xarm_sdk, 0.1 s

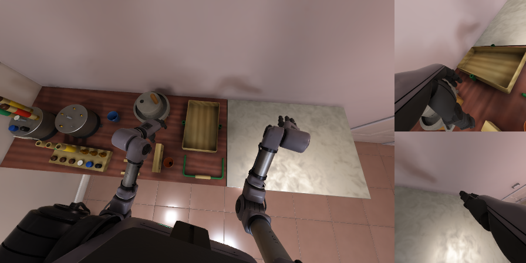R 504 -320 1088, 0 0 -100, 87 -49 0, 29, tips 55 104 74, 30 143 97, 5 154 102, -20 143 101, -44 120 89. L 360 267 1044, 0 1 -100, -96 27 0, 80, tips 15 1 124, 25 -94 125, 5 -94 125, -15 -94 122, -37 -91 108. Base. Camera 210 13 1722, 30 8 -95, 26 -97 0
right.set_servo_cartesian([504.1, -319.6, 1088.0, 179.9, -0.1, 60.5])
right.set_gripper_position(260)
right.move_thumb(55.4, 103.8, 74.4)
right.move_index(30.2, 142.8, 97.3)
right.move_middle(5.0, 153.6, 101.6)
right.move_ring(-19.8, 142.5, 100.6)
right.move_little(-43.7, 119.6, 88.6)
left.set_servo_cartesian([359.9, 266.9, 1044.5, -179.9, 0.7, -105.6])
left.set_gripper_position(710)
left.move_thumb(14.8, 1.1, 124.4)
left.move_index(24.8, -93.9, 125.3)
left.move_middle(5.0, -94.2, 125.4)
left.move_ring(-15.0, -94.1, 122.2)
left.move_little(-37.2, -90.6, 108.5)
base.move(0.0, 0.0, 0.0)

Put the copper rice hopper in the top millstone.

right.set_servo_cartesian([504.0, -319.4, 1087.8, 179.9, -0.1, 60.5])
right.set_gripper_position(259)
right.move_thumb(55.5, 103.8, 74.3)
right.move_index(30.3, 142.7, 97.5)
right.move_middle(5.0, 153.2, 101.9)
right.move_ring(-19.8, 144.9, 97.3)
right.move_little(-44.3, 122.1, 85.3)
left.set_servo_cartesian([319.0, 245.6, 1014.5, -179.6, 0.3, -113.1])
left.set_gripper_position(712)
left.move_thumb(14.9, 1.3, 124.4)
left.move_index(25.0, -94.1, 125.3)
left.move_middle(5.0, -94.4, 125.4)
left.move_ring(-15.2, -94.3, 122.2)
left.move_little(-37.4, -92.6, 107.6)
